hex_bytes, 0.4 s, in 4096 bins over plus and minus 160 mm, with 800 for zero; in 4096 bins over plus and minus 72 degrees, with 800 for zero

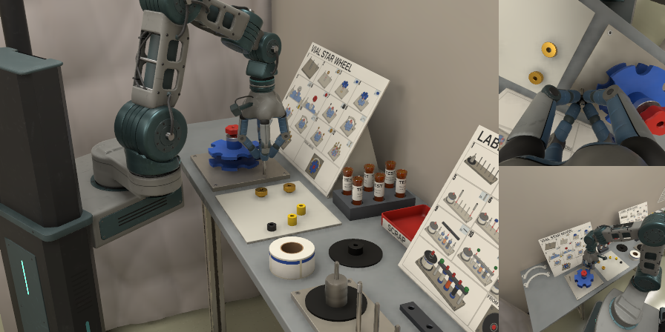R 14 614 1495, 0 100 0, -7 0 100, 14, tips 0 -17 157, 17 0 156, 0 16 156, -16 0 156. Base. Camera 687, -1 40 92, 100 4 0

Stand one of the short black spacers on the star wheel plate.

811802823800800800FFF800800800800800800800800800800800800800800800
